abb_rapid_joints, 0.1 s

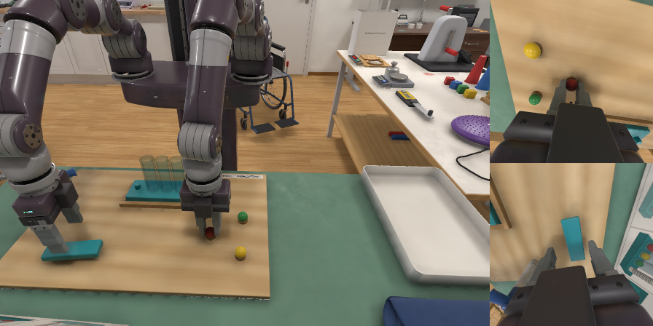R joints -3 57 9 65 0 50 -95, 578 -161 916, -1 0 -100, 99 14 -1, 65. L joints -9 56 3 87 0 34 10, 518 116 878, -1 1 -100, 1 -100 -1, 22. Torso joints 748. Base. Camera 932 214 1355, -81 -4 -58, -5 100 0
T_ROB_R: MoveAbsJ [-2.9,56.9,8.7,65.3,0.3,49.7,-95.3], vmax, fine, tool0;
T_ROB_R: g_MoveTo 64.8;
T_ROB_L: MoveAbsJ [-9.2,56.2,3.3,87.2,-0.4,33.8,10.0], vmax, fine, tool0;
T_ROB_L: g_MoveTo 21.8;
Set_torso [748.5];
Set_base [0.0,0.0,0.0];

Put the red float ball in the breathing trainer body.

T_ROB_R: MoveAbsJ [-3.0,56.8,8.7,65.4,0.3,49.6,-95.3], vmax, fine, tool0;
T_ROB_L: MoveAbsJ [-9.3,54.4,3.1,88.2,-0.3,34.8,10.0], vmax, fine, tool0;
T_ROB_L: g_MoveTo 0.0;
Set_base [0.1,0.0,0.0];
